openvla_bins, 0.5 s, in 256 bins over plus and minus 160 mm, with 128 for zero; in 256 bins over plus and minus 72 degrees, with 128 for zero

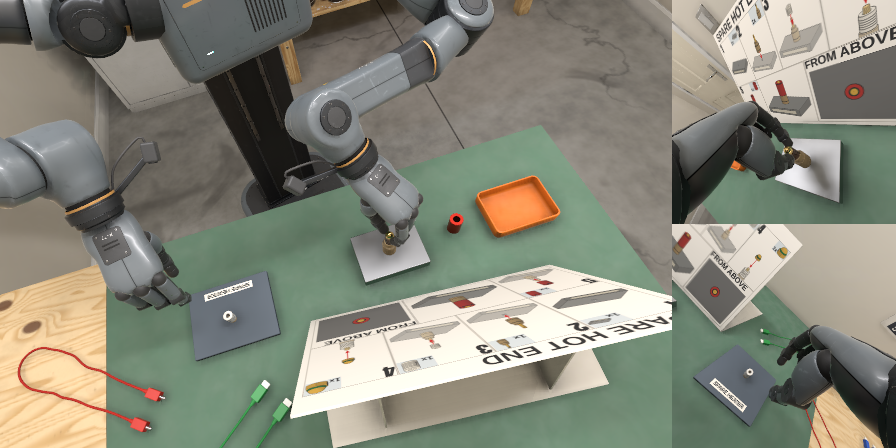R -237 89 556, 13 49 86, 42 76 -50, 20, tips 17 21 124, 26 71 125, 6 44 75, -13 40 67. L 89 13 623, 15 48 87, -80 -45 39, 1, tips 16 -34 123, 25 -59 125, 6 -45 63, -14 -43 56. Base. Camera 653, -11 -45 -88

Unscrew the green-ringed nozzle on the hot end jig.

128 128 128 128 128 128 52 128 128 128 128 128 128 128 128 128 128 128 128 129 129 127 133 149 171 35 129 134 129 129 120 128 128 128 132 128 129 132 128 128 128
